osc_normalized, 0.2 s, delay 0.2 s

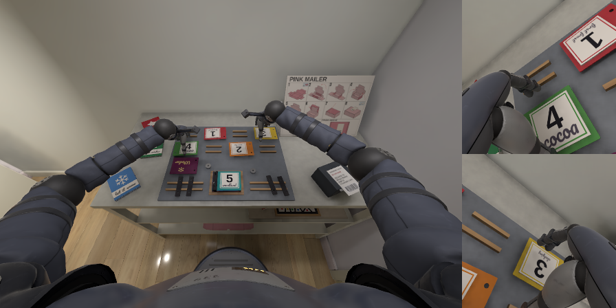R 683 -141 85, 0 0 -100, 100 0 0, 96, tips 15 -9 124, 24 102 125, 6 102 125, -10 40 66, -21 39 60. L 630 221 52, 1 0 -100, -100 -6 -1, 95, tips 15 8 124, 24 -102 125, 6 -102 125, -10 -40 66, -21 -39 60. Base. Head 0 52. Camera 125 0 616, 61 0 -79, 0 -100 0

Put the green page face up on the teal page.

[0.075, -0.068, -0.081, 0.000, 0.000, 0.000, -0.99, 0.000, 0.000, 0.000, 0.000, 0.000, 0.000, 0.000, 0.000, 0.000, 0.000, 0.000, 0.000, 0.000, 0.000, 0.000, 0.000, 0.000, 0.000, 0.000, 0.000, 0.000, -0.98, 0.000, 0.000, 0.000, 0.000, 0.000, 0.000, 0.000, 0.000, 0.000, 0.000, 0.000, 0.000, 0.000, 0.000, 0.000, 0.000, 0.000, 0.000, 0.000, 0.000]
